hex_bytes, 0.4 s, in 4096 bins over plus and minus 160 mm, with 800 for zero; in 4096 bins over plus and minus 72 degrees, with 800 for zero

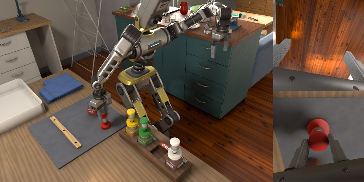R -244 801 978, -1 100 0, -59 -1 -81, 39. L 414 563 1168, 0 100 0, 76 0 65, 110. Base. Camera 894, -4 56 83, 100 8 0

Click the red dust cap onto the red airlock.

7FF8017D4800800800BA9800800800800800800000800800800
